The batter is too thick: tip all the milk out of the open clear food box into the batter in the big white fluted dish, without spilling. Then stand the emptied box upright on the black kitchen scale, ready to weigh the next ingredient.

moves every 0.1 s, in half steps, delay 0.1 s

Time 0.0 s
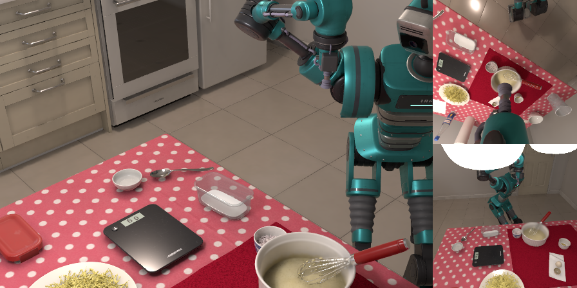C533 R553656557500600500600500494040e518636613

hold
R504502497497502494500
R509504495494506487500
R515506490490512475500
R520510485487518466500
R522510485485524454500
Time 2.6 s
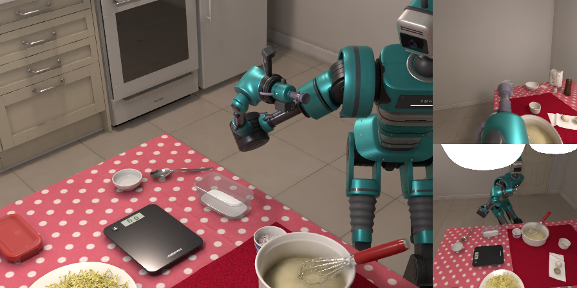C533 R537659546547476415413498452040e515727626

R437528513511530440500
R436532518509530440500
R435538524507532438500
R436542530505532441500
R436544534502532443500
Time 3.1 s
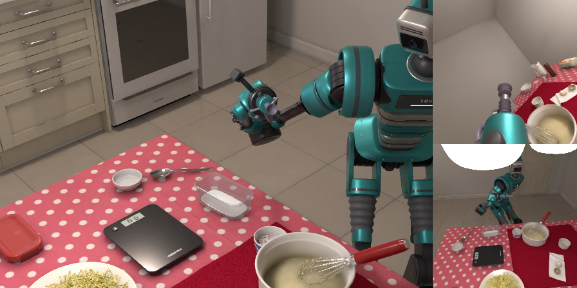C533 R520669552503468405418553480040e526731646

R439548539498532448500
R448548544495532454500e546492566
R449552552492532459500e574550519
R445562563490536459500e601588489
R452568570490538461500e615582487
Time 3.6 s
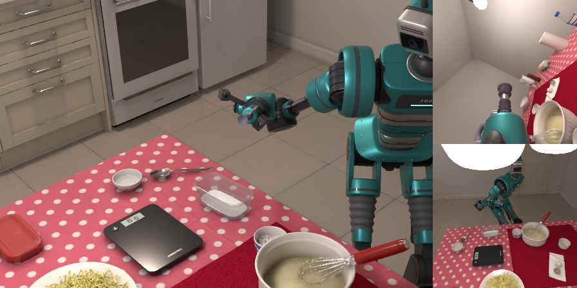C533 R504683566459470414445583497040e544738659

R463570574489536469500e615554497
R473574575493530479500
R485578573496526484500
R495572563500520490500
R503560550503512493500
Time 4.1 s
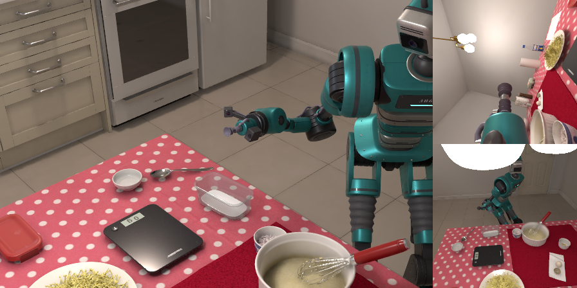C533 R498703586432476431463593505040e571740668

R509560543507506495500
R514566540514504496500e511406573
R524576539519500493500e515410556
R532588540523496490500
R536586535525496488500
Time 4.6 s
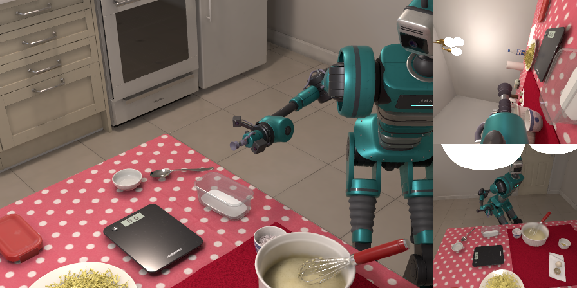C533 R504724598429490430469593519040e576715686

R534576525525494488500
R529560518521494489500
R522542513517496491500
R515526506509498495500
R506510501504498497500
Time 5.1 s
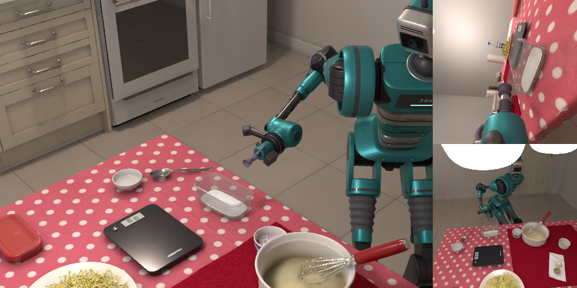C533 R511738603432508427476591533040e577706690

hold
hold
R498508498
R493520495
R488534490
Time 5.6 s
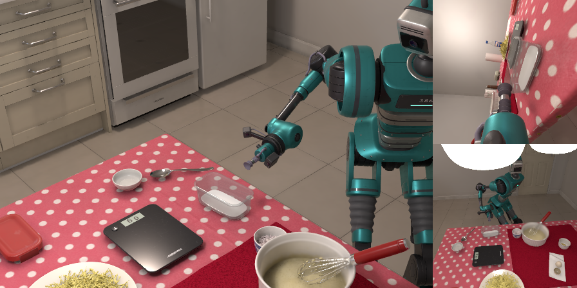C533 R510741602432509427476591533040e575707689

R483542484500498500500
R476542477
R472536474500498500460
R476522473e483540480
R478510477e493534483
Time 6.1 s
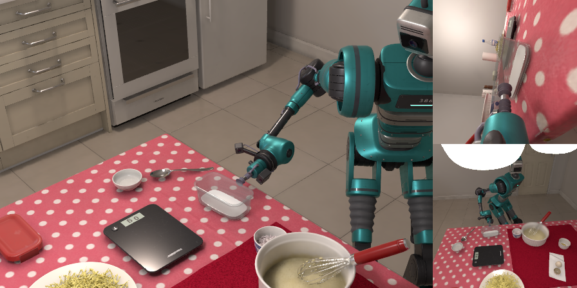C533 R504750596434508426475591533000e568717685

R483502482e492522487
R488500488e493514491
R490500489e495512493
R493500491e495510495
Re497506496
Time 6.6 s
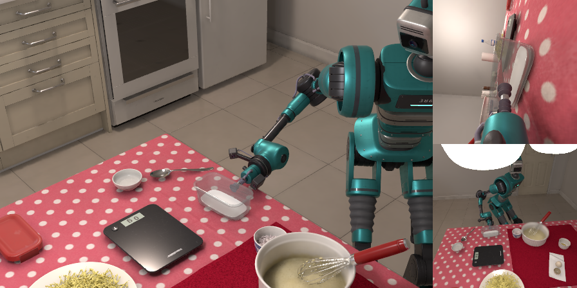C533 R501751592433508426475591533000e566722682

hold
hold
R500492500
R500482498
R501468494
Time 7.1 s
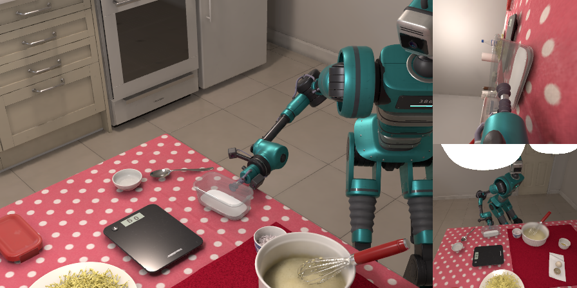C533 R501749592433509426475591533000e566722682

R500456490
R501444482500498502500
R502436471500496502500
R506430457502492502500
R510426444503490504500e500566449
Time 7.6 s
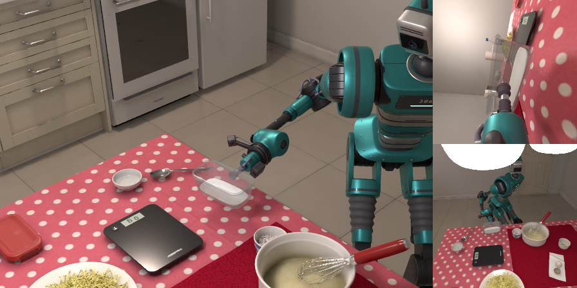C533 R501733585436509424473590533000e570728678

R512430433503490506500e486572433
R515438427505488507500e465566426
R518446420510486511500
R520454416510484513500
R523464412512482514500e422524427
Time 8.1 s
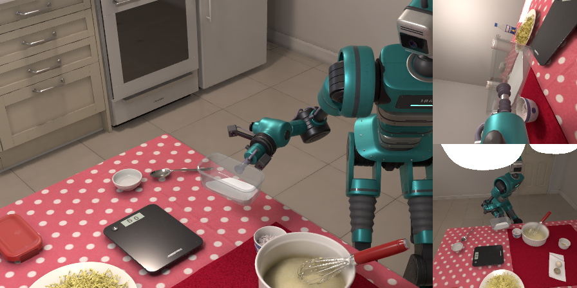C533 R506717564445509417461585535000e559745658

R525474409515482516500e421510429
R527482409515482520500e424502428
R527490409517482522500e429494432
R526496415518482524500e434488435
R523502422518484524500e441482442
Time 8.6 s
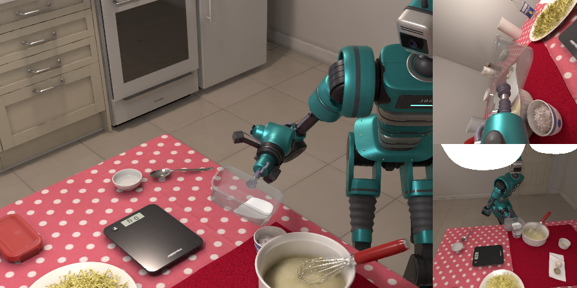C533 R512712539458513410440570539000e538746638

R520504432515486522500
R518504443513488518500
R514506455510490515500
R509506468508492513500
R507504477505494509500
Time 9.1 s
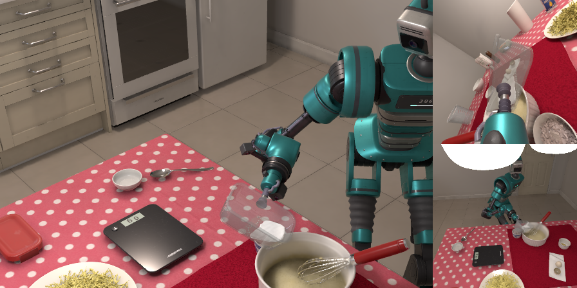C533 R517713524464517408425553539000e529741627

R504502485505496505500
R503500493503498504500
R500500498
hold
hold
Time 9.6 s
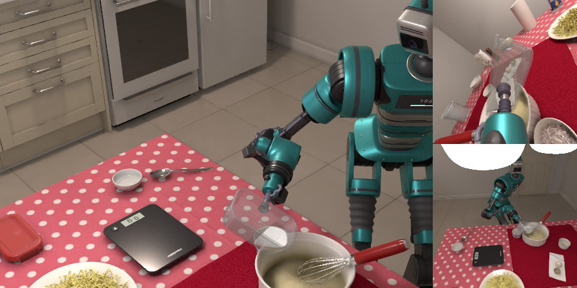C533 R517714522466518408423550539000e527740626

hold
hold
hold
R502500500503500504500
R504498497505498507500
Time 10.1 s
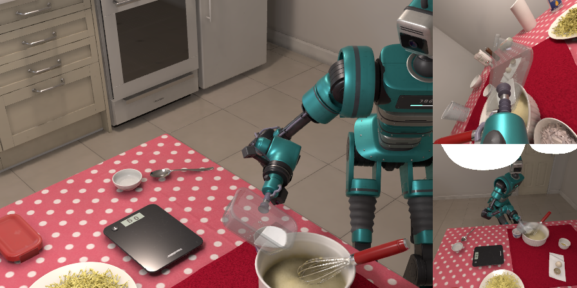C533 R517714522465518408422549539000e527740626

R507498493508498513500
R511498490513496518500e474476492
R513494490515494522500
R513492490515494522500
R512492488513494522500
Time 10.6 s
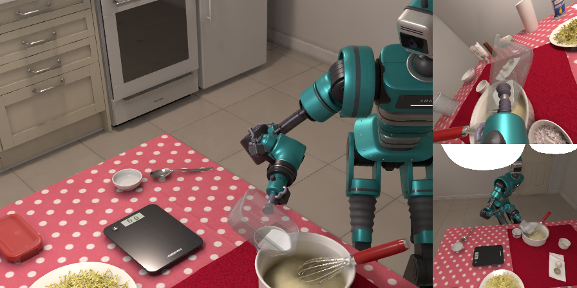C533 R520713520466524409413530540000e520734623

R512492488513494520500
R513492490513494518500
R513494492511494517500
R511494492509494517500
R511496492509494517500
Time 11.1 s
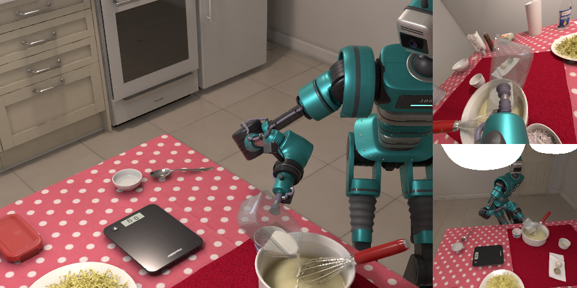C533 R523711517467528410408509537000e515727618

R511494492507494519500
R509494493507494519500
R509492493507494517500
R511490494507494517500
R513492494507496519500
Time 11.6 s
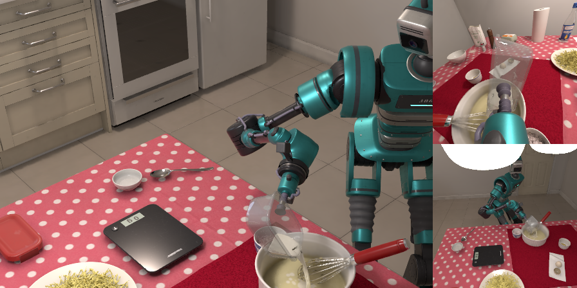C533 R526709515467528410406490531000e511721615

R513492492505496519500
R511492492507494519500e488476488
R511494494507494519500e488474488
R513494494507494519500
R513494494507494517500
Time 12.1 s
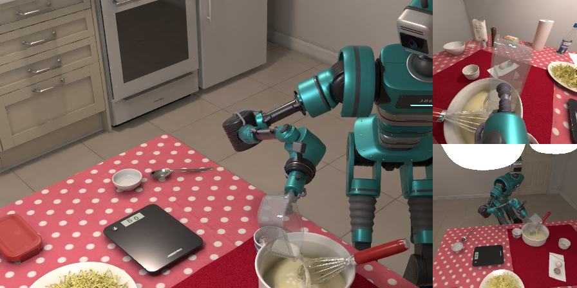C533 R530707513466528410408470525000e509716611

R513494494507494519500
R515494494507494521500
R517496491508494523500
R519496491508492525500
R521496491510492527500
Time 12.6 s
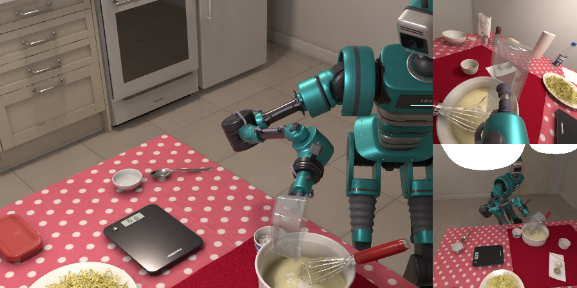C533 R534706511466527410415450516000e508713606

R523498490510492527500
R523500490510492525500
R519500493508492523500
R514500496505494518500
R508500499503498510500
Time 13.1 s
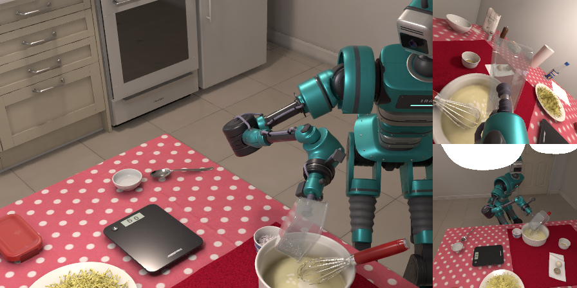C533 R539706508467527410428431506000e509713601

R504500499
R502500500500500502500
hold
hold
R496500501499502496500
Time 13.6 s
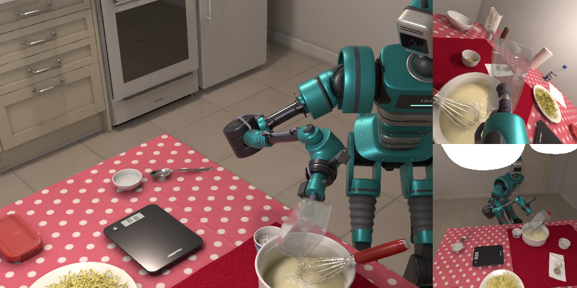C533 R540706508466527410429430505000e510714600

R492500503497502490500
R489500506494504485500
R485498508491508479500
R479500511488510475500
R476500514488510472500
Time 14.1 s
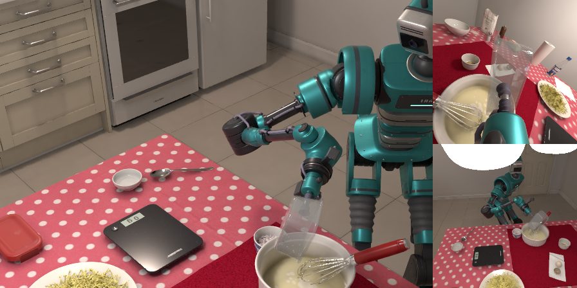C533 R536706510466527410419443513000e509713604

R472500514487512470500
R470502515487512470500
R470502517485512470500e497500533
R468502519485514470500
R466502519485514470500
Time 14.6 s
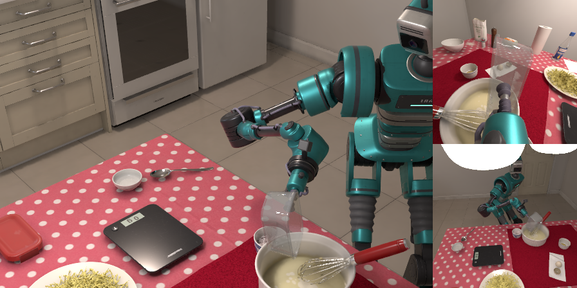C533 R528706515464526410408472529000e508714613

R466504517483514470500
R465504520483514470500
R463504522483514470500
R463506522484514472500
R461506522482514472500
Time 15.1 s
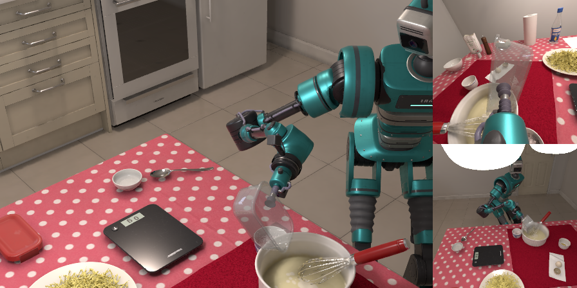C533 R518708520460523411410505542000e513724622

R459506522482514472500
R457506525482516472500
R455508525482516472500
R456508527480514475500
R454508529480514475500e530526524
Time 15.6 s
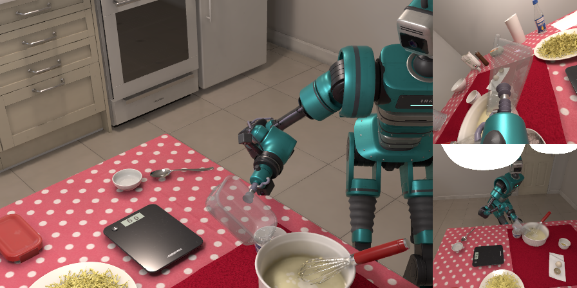C533 R506709527453518413421536550000e522735629

R452510530480516475500e527524520
R448512530480516475500
R446514530478516475500
R444514533476516477500
R443516535476516477500
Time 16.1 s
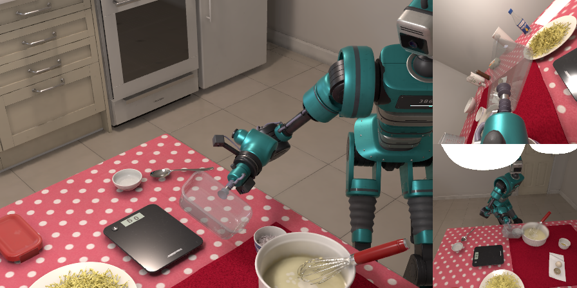C533 R491713536445513418441564550000e531742634

R439520538476516477500
R435524538477516479500e522512511
R431532541477518479500e520508511
R430540543477518479500e519510507
R429550541477518483500e515508508
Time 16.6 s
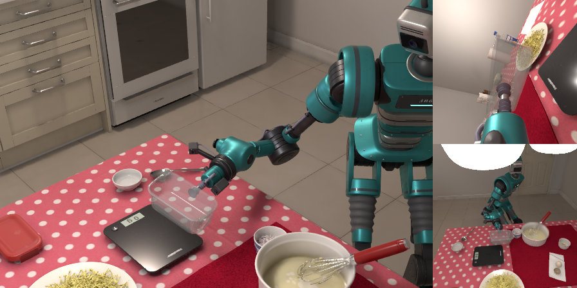C533 R473721547435507425464584540000e537745637

R433564540480516487500e510502511
R448572532486512490500e504498516
R467576521491508495500
R483566511496504499500
R494550503
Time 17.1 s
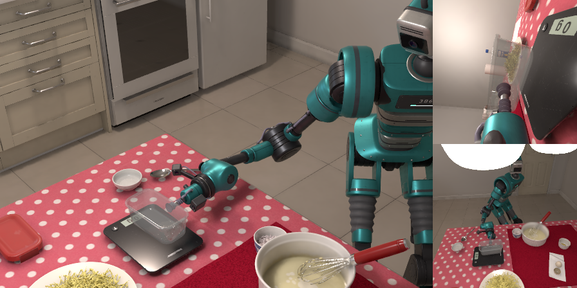C533 R460740555428504431474591532000e538744641

R500534500
R500524500
R500518500
R500512500500500498500
R500508500
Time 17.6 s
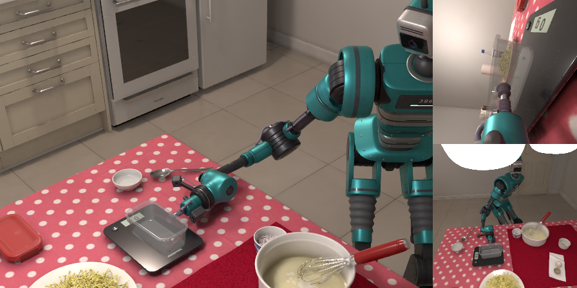C533 R460746555428504431475591532000e537744641

hold
hold
hold
R500500500500500500530
hold
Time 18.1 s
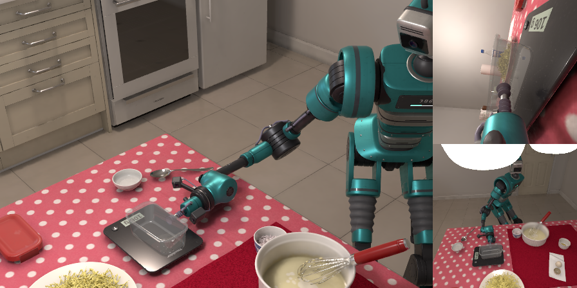C533 R460747555428504431475591532000e537743642

hold
hold
hold
hold
hold
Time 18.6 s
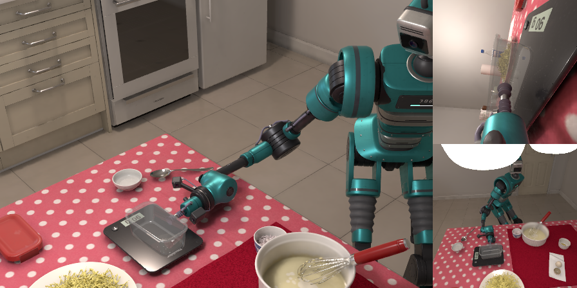C533 R460747555428504431475591532040e537743642

hold
R505500503
R512498510
R524492523
R535482533
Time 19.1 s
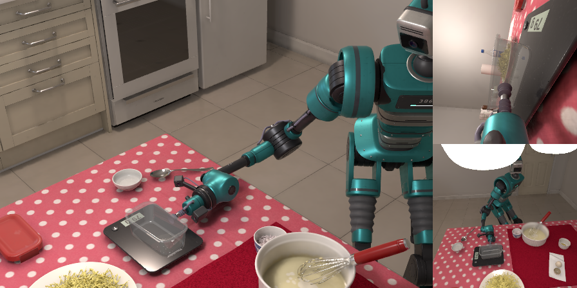C533 R463746557428504431475591532040e540744644

R543466542
R547446545
R542436540e543504528
R533438531e527500520
R522450523e516500512
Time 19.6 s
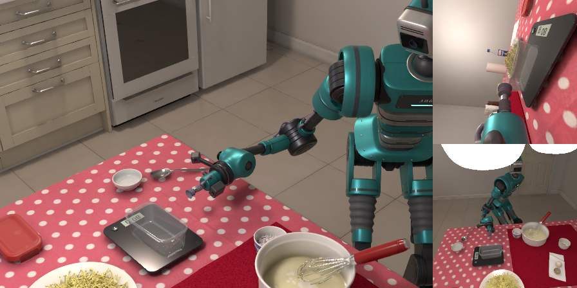C533 R475732568428504431475591532040e552746652

R514466514500500500500e509500505
R507480507
R502492502
hold
hold
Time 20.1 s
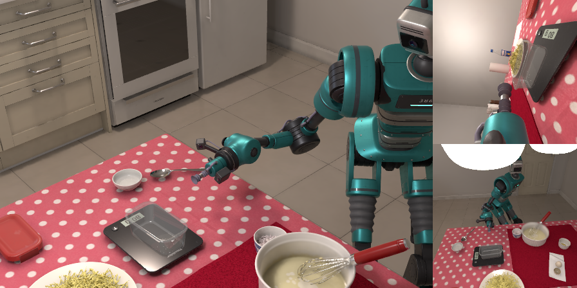C533 R477727570428504431475591532040e554747653

hold
hold
hold
hold
hold
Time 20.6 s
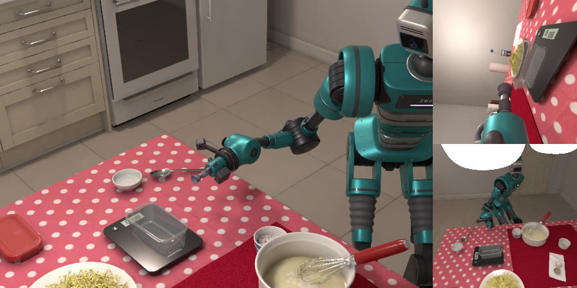C533 R477727570428504431475591532040e553747652

hold
hold
hold
hold
hold
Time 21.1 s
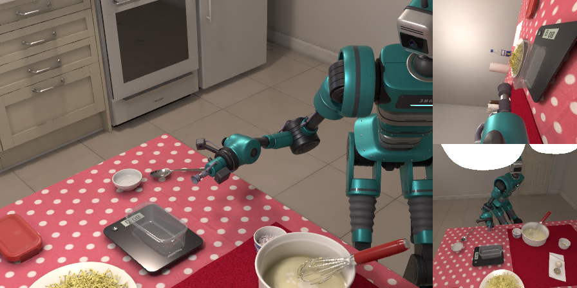C533 R477727570428504431475591532040e553747653

hold
hold
hold
hold
hold
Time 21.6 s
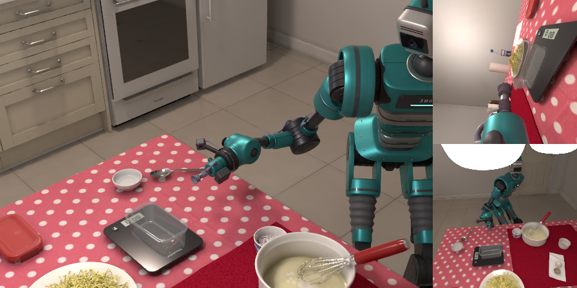C533 R477727570428504431475591532040e553747653

done
